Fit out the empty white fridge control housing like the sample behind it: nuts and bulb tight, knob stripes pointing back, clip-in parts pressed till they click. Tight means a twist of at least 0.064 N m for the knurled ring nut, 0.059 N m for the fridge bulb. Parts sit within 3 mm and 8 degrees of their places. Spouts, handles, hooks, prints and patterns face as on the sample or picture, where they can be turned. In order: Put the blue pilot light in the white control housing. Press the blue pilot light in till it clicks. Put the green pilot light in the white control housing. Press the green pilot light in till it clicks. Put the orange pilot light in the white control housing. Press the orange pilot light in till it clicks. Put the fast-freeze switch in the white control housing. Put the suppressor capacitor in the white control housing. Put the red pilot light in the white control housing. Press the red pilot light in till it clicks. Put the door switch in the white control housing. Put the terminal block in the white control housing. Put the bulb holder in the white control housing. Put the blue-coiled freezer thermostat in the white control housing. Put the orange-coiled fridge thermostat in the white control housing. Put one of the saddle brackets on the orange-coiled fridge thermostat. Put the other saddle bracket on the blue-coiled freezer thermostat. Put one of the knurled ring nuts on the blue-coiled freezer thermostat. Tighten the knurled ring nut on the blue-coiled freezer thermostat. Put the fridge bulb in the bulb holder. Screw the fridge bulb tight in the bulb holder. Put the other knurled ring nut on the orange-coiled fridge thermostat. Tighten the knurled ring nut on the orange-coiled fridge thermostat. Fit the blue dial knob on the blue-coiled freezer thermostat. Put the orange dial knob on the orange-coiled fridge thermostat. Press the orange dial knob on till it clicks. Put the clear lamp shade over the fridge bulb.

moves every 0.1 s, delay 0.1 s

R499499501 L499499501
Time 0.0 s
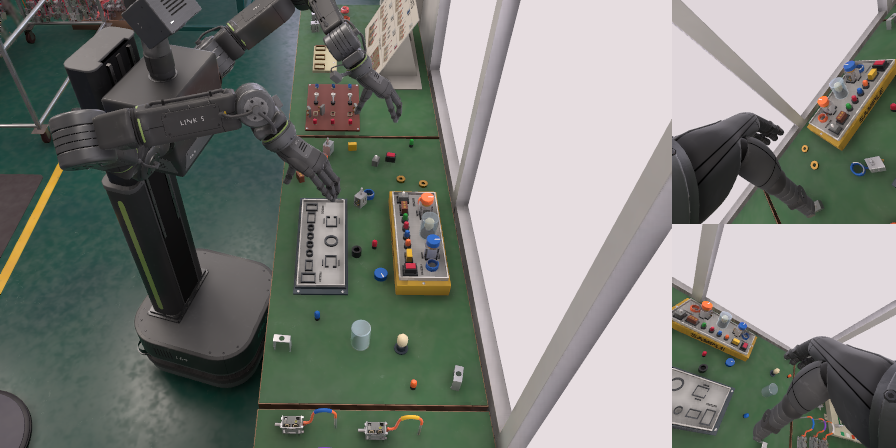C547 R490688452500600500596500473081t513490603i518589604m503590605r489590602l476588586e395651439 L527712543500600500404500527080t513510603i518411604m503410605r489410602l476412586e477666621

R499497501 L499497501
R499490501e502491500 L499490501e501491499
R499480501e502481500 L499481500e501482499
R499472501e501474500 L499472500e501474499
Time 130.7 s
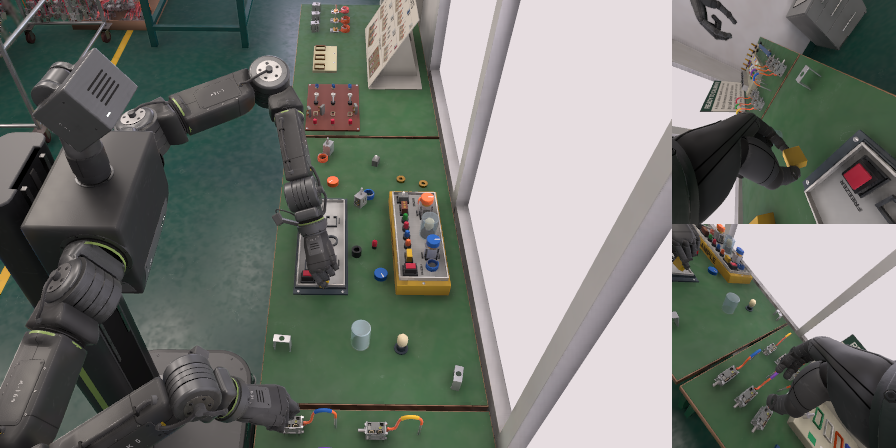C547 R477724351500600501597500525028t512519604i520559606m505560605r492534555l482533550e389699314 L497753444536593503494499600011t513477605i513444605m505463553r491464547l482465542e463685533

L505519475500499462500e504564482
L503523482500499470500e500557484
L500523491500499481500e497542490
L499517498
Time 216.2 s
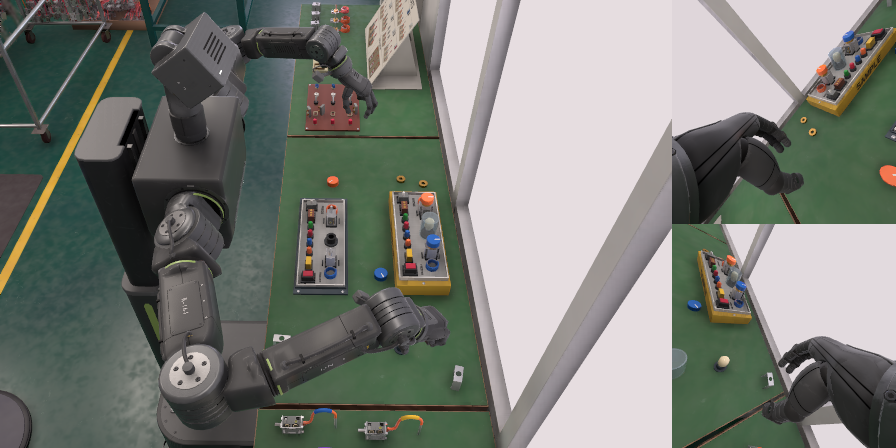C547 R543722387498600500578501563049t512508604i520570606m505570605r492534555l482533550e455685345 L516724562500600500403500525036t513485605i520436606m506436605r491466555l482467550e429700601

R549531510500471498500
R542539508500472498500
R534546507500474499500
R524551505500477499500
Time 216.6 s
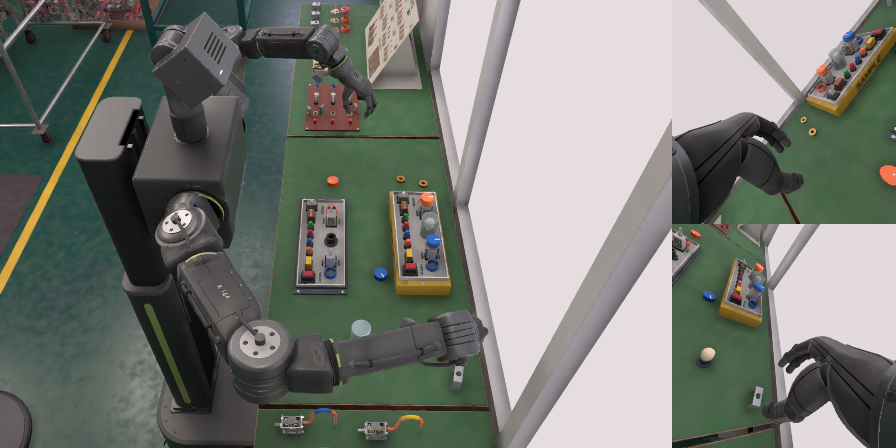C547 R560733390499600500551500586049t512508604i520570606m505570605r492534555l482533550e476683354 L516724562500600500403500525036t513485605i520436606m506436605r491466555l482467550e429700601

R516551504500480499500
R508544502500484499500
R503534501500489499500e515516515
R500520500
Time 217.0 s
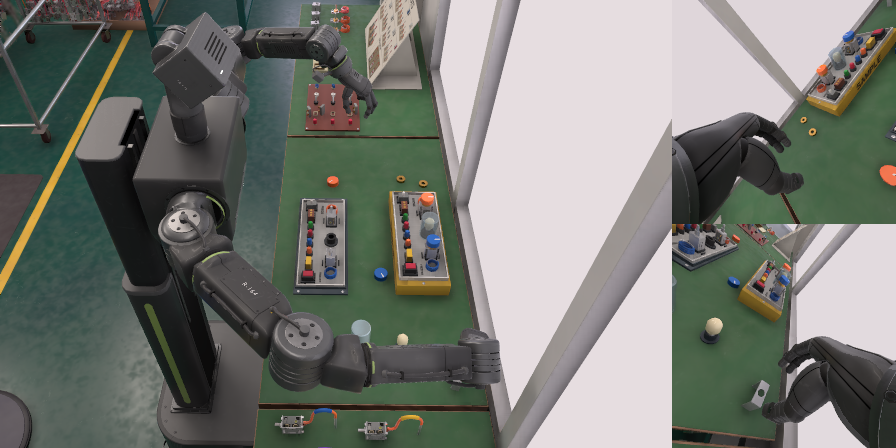C547 R566750392499600501529500596049t512508604i520570606m505570605r492534555l482533550e489692364 L516724562500600500403500525036t513485605i520436606m506436605r491466555l482467550e429700601

hold
hold
hold
R498506500499499500500
R498513500
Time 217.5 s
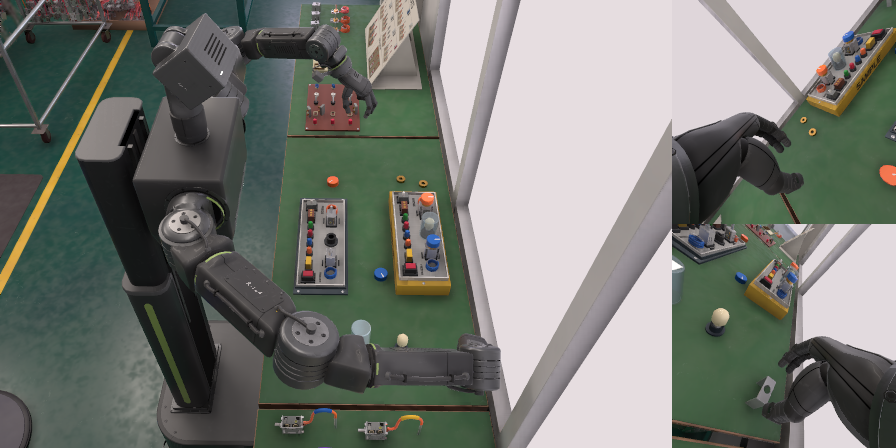C547 R566754392500600500527500596049t512508604i520570606m505570605r492534555l482533550e491694365 L516724562500600500403500525036t513485605i520436606m506436605r491466555l482467550e429701601

R498518500
R499519500
R499516500
R499511500
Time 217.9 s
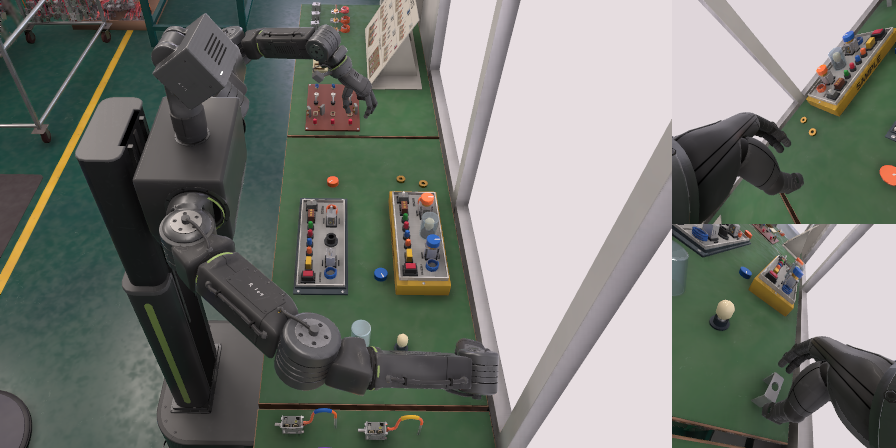C547 R566759392500600500526501597049t512508604i520570606m505570605r492534555l482533550e491697366 L516724562500600500403500525036t513485605i520436606m506436605r491466555l482467550e429701601

R499506500
hold
hold
hold
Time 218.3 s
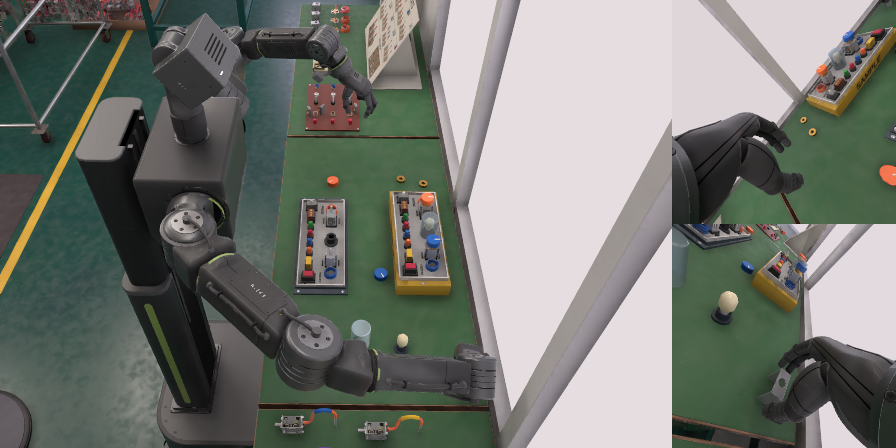C547 R566762392500600500526500597049t512508604i520570606m505570605r492534555l482533550e492699367 L516724562500600500403500525036t513485605i520436606m506436605r491466555l482467550e429701601

Rt500504500i500498500m500497500
Rt500506500i500495500m500495500
hold
Rt500505500i500495500m500495500
Rt500504500i500495500m500495500
Rt500504500i500494500m500495500
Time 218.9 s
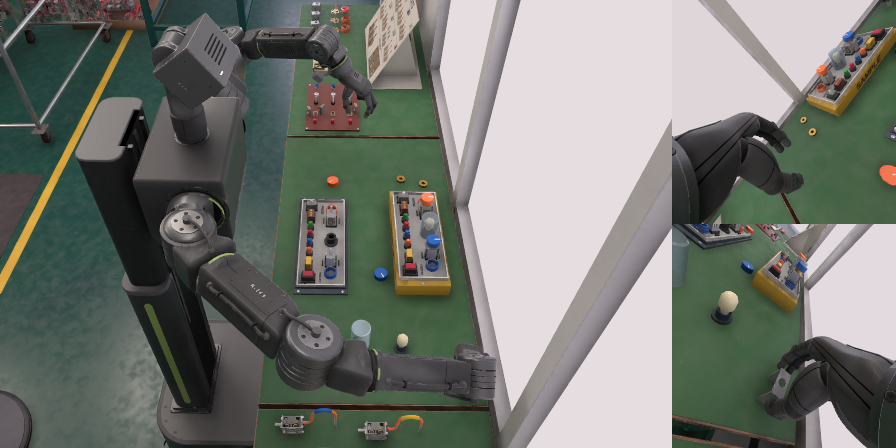C547 R566762392500600500526500597039t512514604i520565606m505565605r492534555l482533550e492699367 L516724562500600500403500525036t513485605i520436606m506436605r491466555l482467550e429701601

Rt500504500i500494500m500495500
Rt501500500i499499500m501500500
Rt501507499i499497499m500498499r500500499l501500499
Rt501514497i499494498m500496498r500500497l501500498
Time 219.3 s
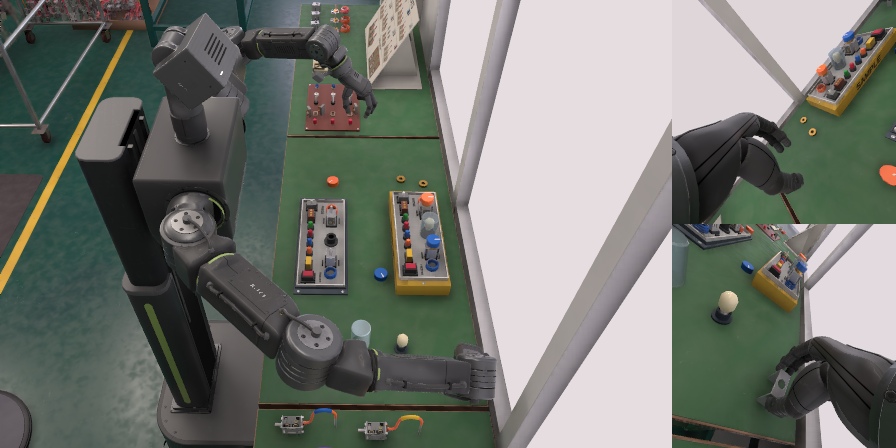C547 R566762392500600500526500597034t512515605i520561606m505561605r492534555l482533550e492699367 L516724562500600500403500525036t513485605i520436606m506436605r491466555l482467550e429701601

R499499500t501518496i499492498m500493498
R499496500t501516496l501500498
R499491500t501516496i499491498m500492498r500500498l501500498
R499481500r500500498
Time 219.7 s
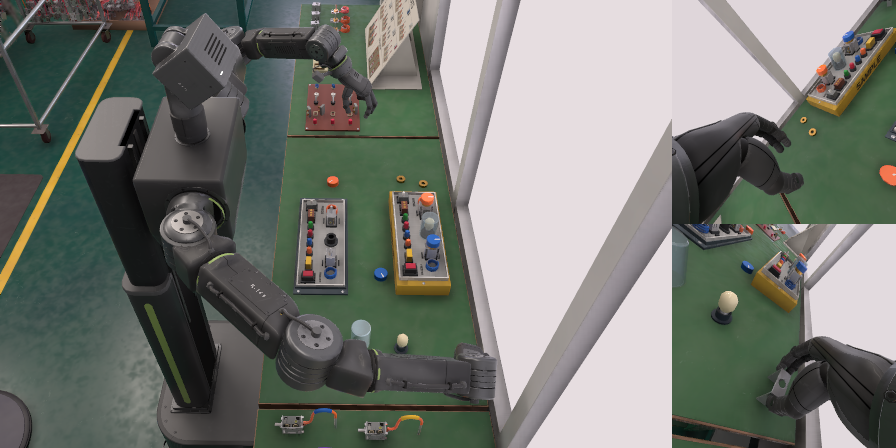C547 R566762392500600500526501597031t512517604i520561605m506561605r492534553l483533548e492699367 L516724562500600500403500525036t513485605i520436606m506436605r491466555l482467550e429701601

R499471500t501516497r500500498l500500498
R498464500r500500498l500500498e498481496
R498462499
R499463500r500500498l500500498
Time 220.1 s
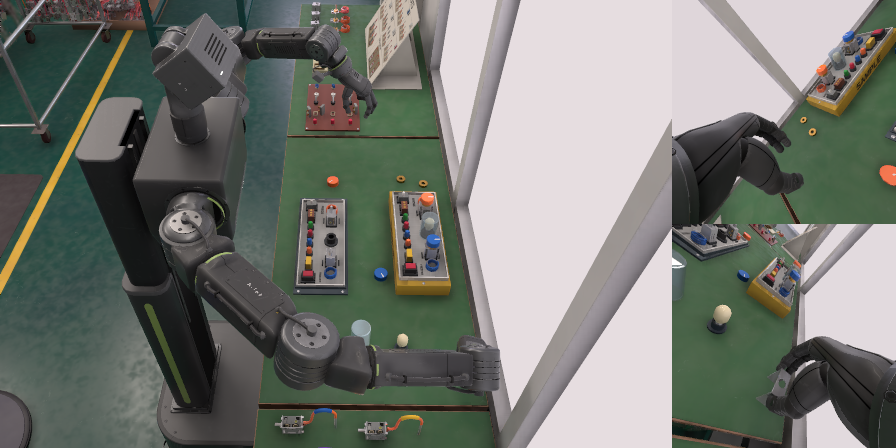C547 R566754392500600500526500597031t512517604i520561605m506561605r492534551l483533546e491695365 L516724562500600500403500525036t513485605i520436606m506436605r491466555l482467550e429701601

R499465500
R499476500
Rr500501499l500501499
R499496500
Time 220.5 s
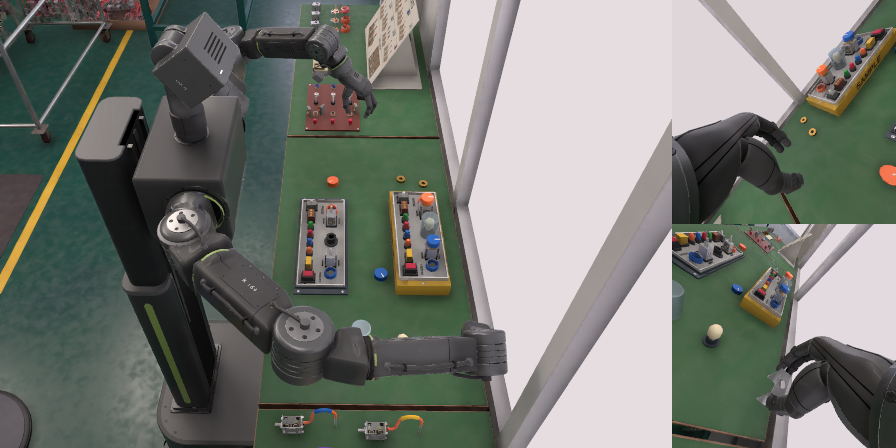C547 R566742392500600499526501597031t512517604i520561605m506561605r492534549l482533544e490689364 L516724562500600500403500525036t513485605i520436606m506436605r491466555l482467550e429700601

hold
hold
Rr500501499l500501500
B498505500
B494515500
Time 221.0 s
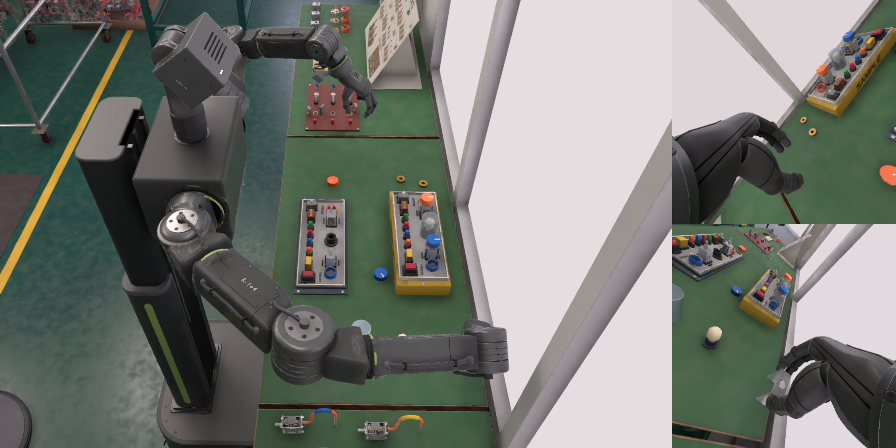C547 R566741392500600500526501597031t512517604i520561605m506561605r492535548l482534543e490689364 L516724562500600500403500525036t513485605i520436606m506436605r491466555l482467550e429700601

B490526500
B487536500
B484544500
B481551500
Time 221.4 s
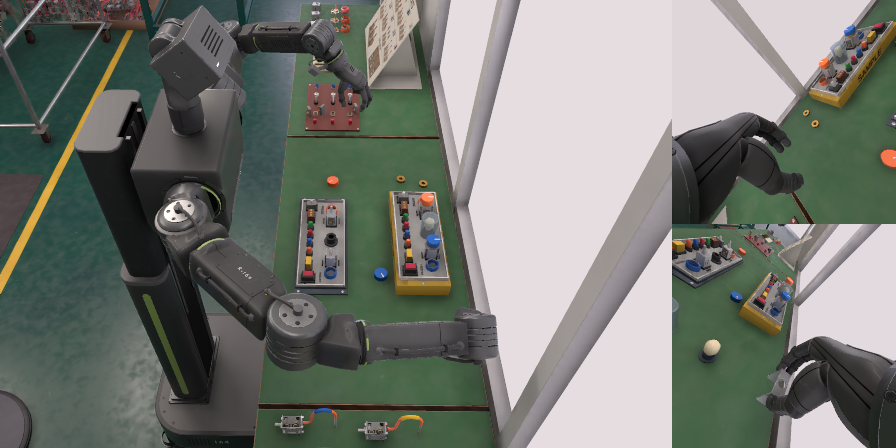C547 R562741401500600500526500597031t512517604i520561605m506561605r492536547l482535543e486689374 L512723571500600500403500525036t513485605i520436606m506436605r491466555l482467550e425701611

B478557500
B477560500
B477562500
B477561500
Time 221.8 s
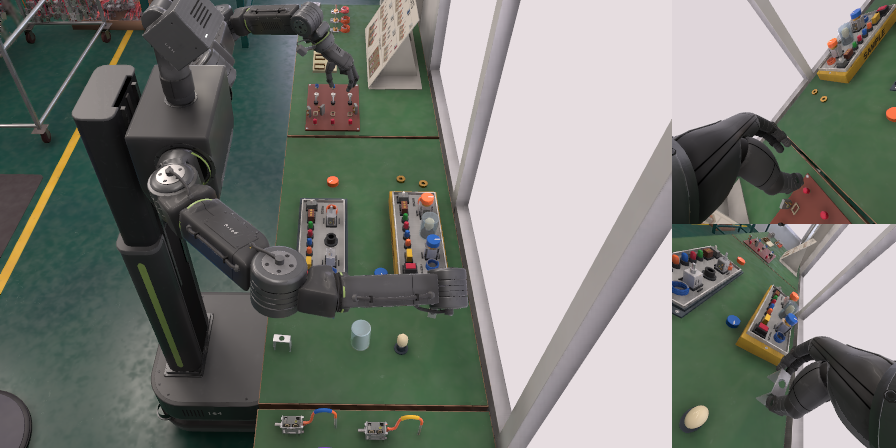C547 R553741425500600500526500597031t512517604i520561605m506561605r492536547l482535543e477689398 L503724596500600500403500525036t513485605i520436606m506436605r491466555l482467550e416700635

B477559500
B479555500
B481550500
B484542500
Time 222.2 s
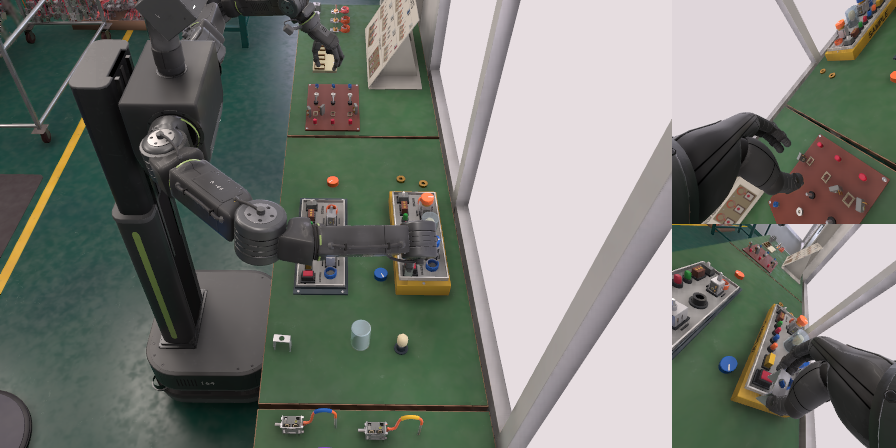C547 R543741452500600499526501597031t512517604i520561605m506561605r492536547l482535543e467689424 L493724622500600500403500525036t513485605i520436606m506436605r491466555l482467550e406700660

B488533500
B492524500
B495514500
hold
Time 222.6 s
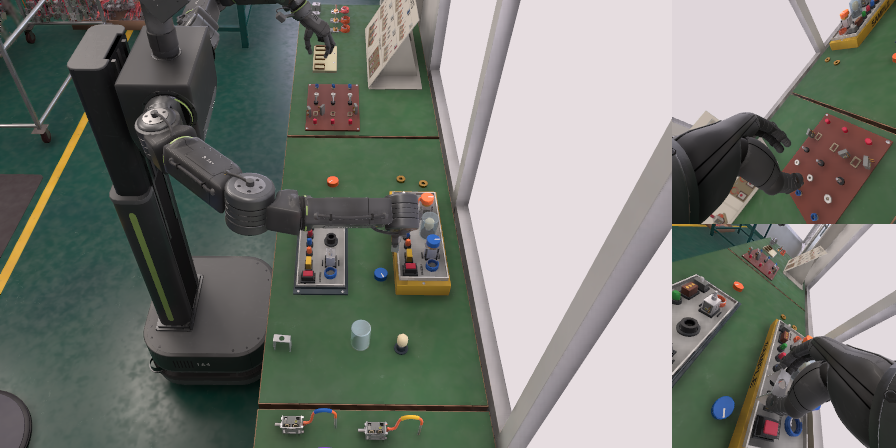C547 R537741467500600499526501597031t512517604i520561605m506561605r492536547l482535543e461689439 L487724638500600500403500525036t513485605i520436606m506436605r491466555l482467550e401700676

hold
hold
hold
hold
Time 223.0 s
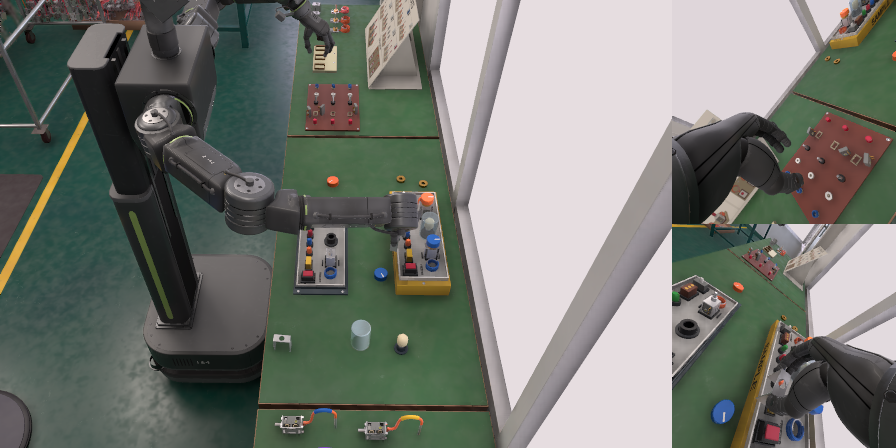C547 R537741467500600500526500597031t512517604i520561605m506561605r492536547l482535543e461689440 L487724638500600500403500525036t513485605i520436606m506436605r491466555l482467550e400700677

R491491509500507500500
R483485516500515500500
R470485527500526500500
R460489536500535500500
